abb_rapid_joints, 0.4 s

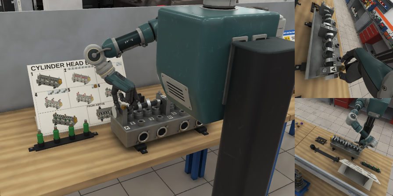R joints 87 1 -109 78 -76 105 20, 444 47 173, 0 1 -100, -55 -84 -1, 30, tips 12 24 124, 24 69 125, 6 70 125, -10 41 66, -22 40 59. Torso joints 849. Base. Camera -425 442 640, 79 -45 -42, -48 -88 3
MoveAbsJ [87.2,0.6,-109.2,77.8,-76.1,105.0,20.2], vmax, fine, tool0;
g_MoveTo 30.5;
Set_thumb [12.0,24.1,123.8];
Set_index [23.5,69.5,125.2];
Set_middle [6.0,69.7,125.2];
Set_ring [-9.7,40.8,66.2];
Set_little [-21.8,39.6,59.3];
Set_torso [848.7];
Set_base [0.0,0.0,0.0];

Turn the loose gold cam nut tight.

MoveAbsJ [89.4,-0.5,-112.0,83.9,-84.1,104.5,6.4], vmax, fine, tool0;
g_MoveTo 30.8;
Set_thumb [14.4,23.8,123.9];
Set_index [23.5,69.6,125.1];
Set_middle [6.1,70.1,125.1];
Set_ring [-9.7,40.7,65.7];
Set_little [-21.7,39.6,59.3];
Set_base [0.0,0.1,-0.1];
